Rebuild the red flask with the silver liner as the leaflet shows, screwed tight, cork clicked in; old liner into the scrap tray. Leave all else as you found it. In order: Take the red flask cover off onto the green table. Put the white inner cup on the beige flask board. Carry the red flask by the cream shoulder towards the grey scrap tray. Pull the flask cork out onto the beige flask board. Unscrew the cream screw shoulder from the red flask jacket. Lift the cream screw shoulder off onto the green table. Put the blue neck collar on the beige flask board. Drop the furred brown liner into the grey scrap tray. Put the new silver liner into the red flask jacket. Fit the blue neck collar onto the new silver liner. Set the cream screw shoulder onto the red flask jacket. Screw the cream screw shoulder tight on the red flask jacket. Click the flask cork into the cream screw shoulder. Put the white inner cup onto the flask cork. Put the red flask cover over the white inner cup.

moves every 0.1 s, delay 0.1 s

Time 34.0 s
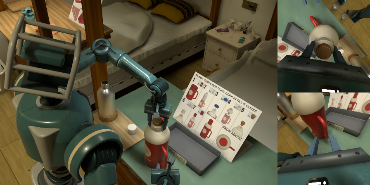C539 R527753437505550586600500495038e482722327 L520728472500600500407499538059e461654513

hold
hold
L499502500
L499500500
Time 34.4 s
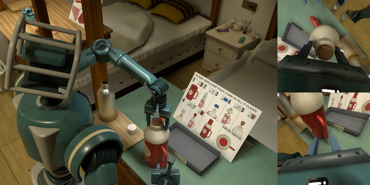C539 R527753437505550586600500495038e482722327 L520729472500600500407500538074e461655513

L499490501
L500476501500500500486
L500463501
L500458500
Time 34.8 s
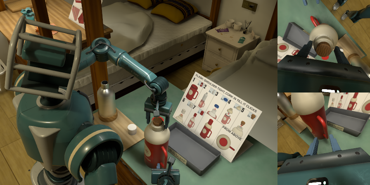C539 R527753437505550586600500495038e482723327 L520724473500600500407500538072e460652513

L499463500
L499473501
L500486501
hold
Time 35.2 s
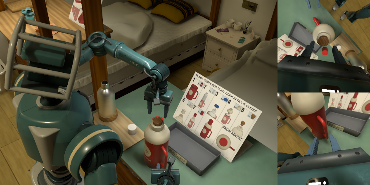C539 R527753437505550586600500495038e482722327 L520709473500600500407500538060e457646513

hold
hold
hold
R505506508
R510513516
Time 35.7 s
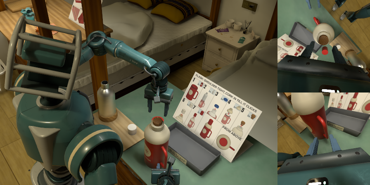C539 R527753437505550586600500495038e482722327 L520708473500600500407500538060e457645513

R509517524
R505517527 L500500500
R503514525
R501511520500500500462
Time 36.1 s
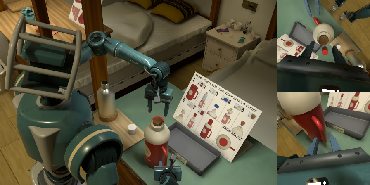C539 R531759446505550586600500495038e487729335 L520708473500600500407500538060e457645513

R500507512
R500504506
hold
hold
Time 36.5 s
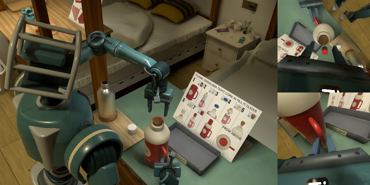C539 R531763452505550586600500495016e488733341 L520708473500600500407500538060e457645513

hold
hold
hold
L500514499
L500527499500500499500
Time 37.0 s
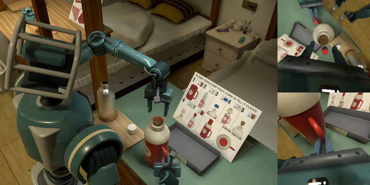C539 R531763452505550586600500495012e488733341 L520708473500600500407500538060e457645513

L500531499e503510501
L500526500500500500460
L500517500500500500460
L500509500500500500460
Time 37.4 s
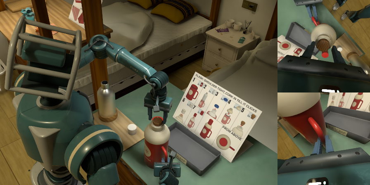C539 R531763452505550586600500495012e488734341 L520720473500600500407500538051e459649513

L500503499500500500460
L499502500500500500490
L499502500500500500490
L499502500500500500490
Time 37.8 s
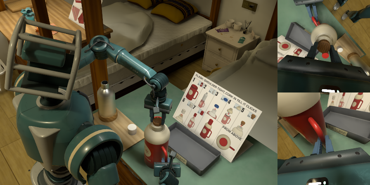C539 R531763452505550586600500495012e488733341 L520721472501600500407501538040e459650513

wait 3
L499490500
L499479500
L499473500
L500478500
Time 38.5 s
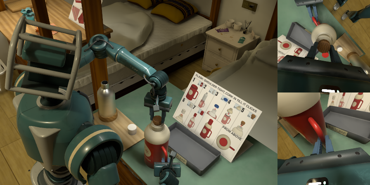C539 R531763452504550586600500495012e488733341 L520717472501600500407501538040e458649513

L500487500
L500496500501500501500
hold
hold
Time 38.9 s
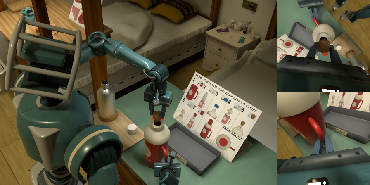C539 R531763452505550586600500495012e488734341 L520711472500600500407500538040e458646513

L491490500500499500500
L480482501500498500500
L467491506500496500500
L459510511500495500500
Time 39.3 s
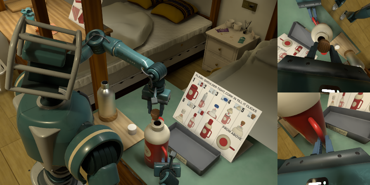C539 R531763452504550586600500495012e488733341 L516707472500600501407500536040e455643515

L460527516499495500500e476500527
L467536518499495501500
L475542520500495501500
L480546520500495500500
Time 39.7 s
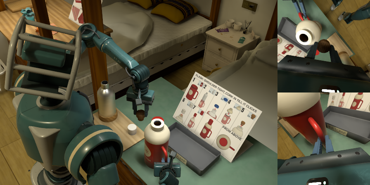C539 R531763452505550586600500495012e488734341 L500716478501600500404501529040e445643526

L484548521500495500500
L488548521500495500500
L491548521500494500500e497523511
L493549521500494500500e499523508
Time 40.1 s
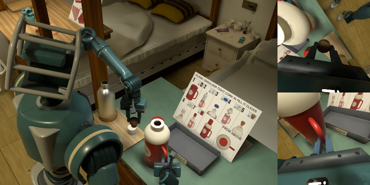C539 R531763452505550586600500495012e488734341 L493736487500600500402500522040e442652533

L495550521500495500500e501526506
L497550520500495500500e500529506
L498549519500495500500e502529503
L499548518500495500500
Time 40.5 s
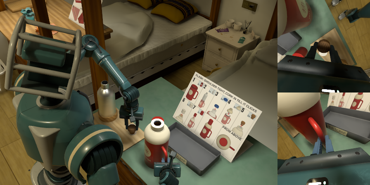C539 R531763452504550586600500495012e488733341 L490758496500600500401500514040e442663536

L500541514500496499500
L500533509500497499500e497531502
L501523504e496525502
L500516501
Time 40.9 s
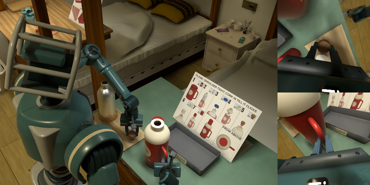C539 R531763452504550586600500495012e488733341 L490776502500600500400500508040e442675537

L501508500
L500503500
hold
hold
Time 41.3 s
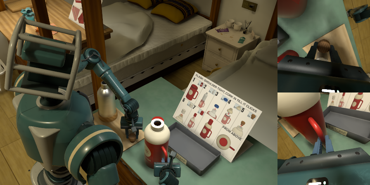C539 R531763452505550586600500495012e488734341 L490780502500600500400500508040e441679537

L500502500500500500515
hold
hold
hold
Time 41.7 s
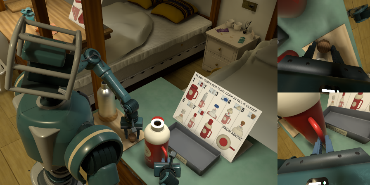C539 R531763452505550586600500495012e488734341 L490780502500600500400500508054e442680536

hold
L500499500
L500491500500500500524
L500476500
L501460499
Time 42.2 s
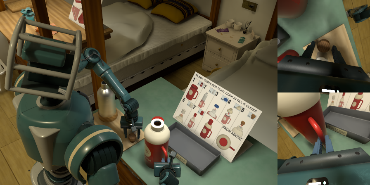C539 R531763452504550586600500495012e488734341 L490778502500600500400500508061e441679537

L502449498
L505445496
L507444493
L510445490e500468495
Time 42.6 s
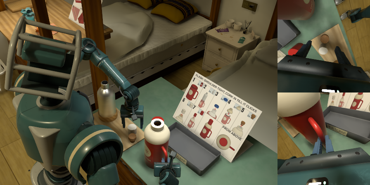C539 R531763452504550586600500495012e488734341 L492756501501600500400501508079e438667539

L512446487
L515447484
L518449482
L523454477
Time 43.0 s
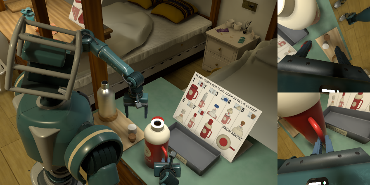C539 R531763452504550586600500495012e488734341 L497733495501600500400501508079e438655536

L527459472
L531467468
L535477464
L534487466e531497464
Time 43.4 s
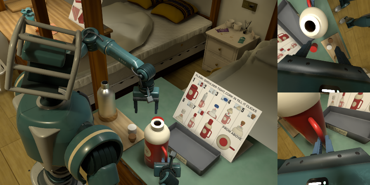C539 R531763452504550586600500495012e488734341 L509717483500600500400500508079e447648527

L528495471
L518499482
L507501492
L502500499
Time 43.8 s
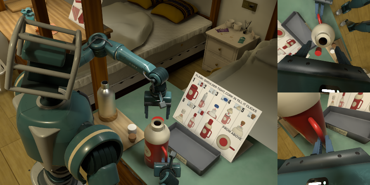C539 R531763452504550586600500495012e488733341 L519714472500600500400500508079e458648514

hold
hold
hold
L500513501
L501527501
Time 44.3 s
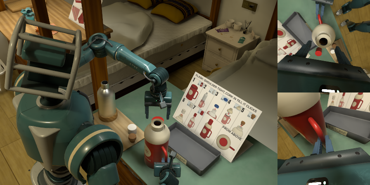C539 R531763452504550586600500495012e488733341 L520715472501600500400501508079e458648514

L500532500500499501500
L500527500500499501460
L500517500500500500460
L500508500500500499460
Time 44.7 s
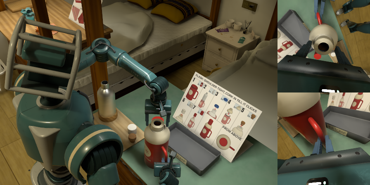C539 R531763452504550586600500495012e488733341 L520727473499600500400499507073e460654514

L500503500500500500460
L499502500500500500460
L499502500500500500490
L499502500500500500490
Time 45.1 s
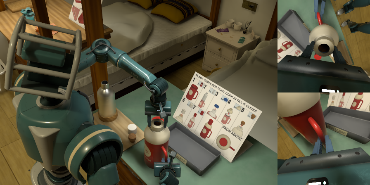C539 R531763452504550586600500495012e488733341 L520728473501600500400501507059e460655514

L500502500500500501490
hold
hold
hold
L499501500500478500500
